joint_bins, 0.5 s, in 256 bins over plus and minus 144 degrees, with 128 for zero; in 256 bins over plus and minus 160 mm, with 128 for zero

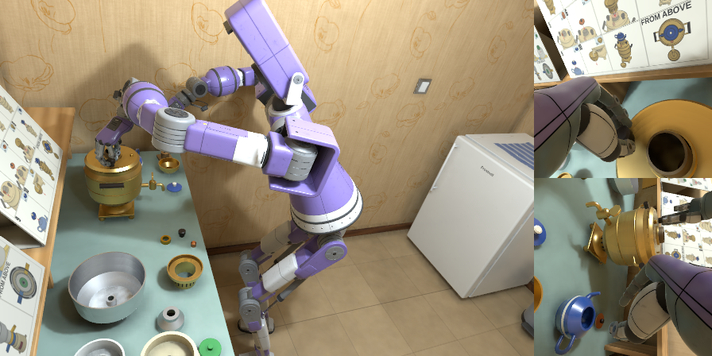R joints 67 85 -50 117 87 -30 -62, 511 -309 202, 63 -17 -76, 25 97 -1, 14, tips 15 26 124, 15 67 125, 6 44 75, -10 41 66. L joints 125 4 -99 71 69 -105 122, 590 16 251, 0 0 -100, -53 -85 0, 17, tips 15 -31 124, 23 -62 125, 6 -65 125, -10 -43 56. Torso joints 418. Base. Camera 267 1000 909, -14 -82 -56, -99 6 16

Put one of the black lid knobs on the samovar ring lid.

128 128 128 128 128 128 128 38 128 128 128 128 128 128 128 128 128 128 128 128 128 128 128 128 128 128 128 6 128 128 128 128 128 128 128 128 128 128 128 128 128 128 128 128
